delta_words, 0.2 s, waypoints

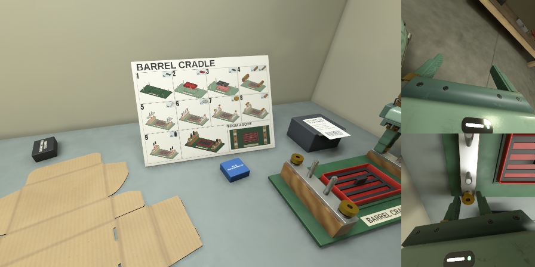R 527 323 413, 0 100 1, -88 0 -47, 36. L -285 853 -418, 29 51 -81, -82 -31 -48, 110. Base. Head -14 34. Camera 1237, 0 56 83, 100 0 0

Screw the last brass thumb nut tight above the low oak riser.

R down 1 ccw 28 L right 0 B500500500
